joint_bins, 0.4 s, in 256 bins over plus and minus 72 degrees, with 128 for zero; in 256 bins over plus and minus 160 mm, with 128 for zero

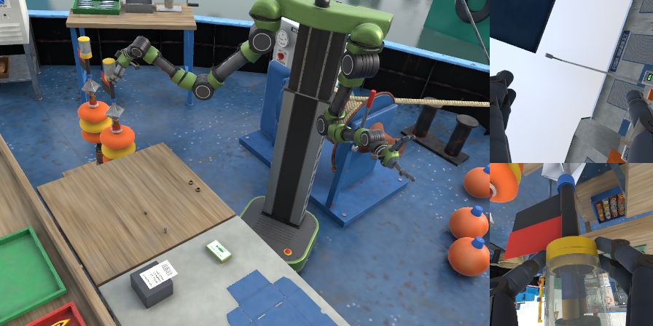R joints 68 35 90 -24 -78 -104, 333 -879 1154, 45 -43 -78, 71 71 2, 50, tips 0 -33 145, 12 34 146, -12 34 147. L joints 44 -20 141 1 -35 -1, 402 523 1298, 59 55 58, 43 40 -81, 126, tips 0 75 145, 12 -74 147, -12 -74 147. Torso joints 706. Base. Camera 1775 413 2178, -73 -28 -63, -43 90 10

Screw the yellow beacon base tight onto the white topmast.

116 149 88 95 85 190 71 128 121 130 128 134 129 128 133 130 128 128 128 128 128 128 255 128 128 128 128 128 128 128 128 128 128 128 128 128
